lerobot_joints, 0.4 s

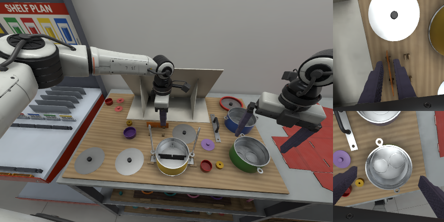R joints 118 43 -125 102 -72 72 -116, 465 -232 141, 0 0 -100, -24 -97 0, 128. L joints 96 20 -112 74 -79 73 -30, 542 119 65, 0 0 -100, -99 -15 0, 22. Torso joints 360. Base. Head 13 45. Camera 150 18 531, 69 15 -71, 22 -98 0
{"right_j1.pos": 118.1, "right_j2.pos": 42.9, "right_j3.pos": -124.8, "right_j4.pos": 101.9, "right_j5.pos": -72.3, "right_j6.pos": 72.1, "right_j7.pos": -116.1, "right_grip.pos": 100, "left_j1.pos": 96.2, "left_j2.pos": 20.2, "left_j3.pos": -111.9, "left_j4.pos": 74.2, "left_j5.pos": -78.5, "left_j6.pos": 72.8, "left_j7.pos": -30.4, "left_grip.pos": 17, "t1.pos": 359.7, "forward.pos": 0.0, "left.pos": 0.0, "turn_left.pos": 0.0, "pan.pos": 12.6, "tilt.pos": 45.0}

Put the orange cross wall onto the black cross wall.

{"right_j1.pos": 118.2, "right_j2.pos": 43.0, "right_j3.pos": -124.8, "right_j4.pos": 102.0, "right_j5.pos": -72.2, "right_j6.pos": 72.2, "right_j7.pos": -116.1, "right_grip.pos": 100, "left_j1.pos": 95.6, "left_j2.pos": 19.6, "left_j3.pos": -113.9, "left_j4.pos": 73.7, "left_j5.pos": -78.2, "left_j6.pos": 70.5, "left_j7.pos": -30.6, "left_grip.pos": 17, "t1.pos": 358.9, "forward.pos": 0.0, "left.pos": 0.0, "turn_left.pos": 0.0, "pan.pos": 12.5, "tilt.pos": 45.0}
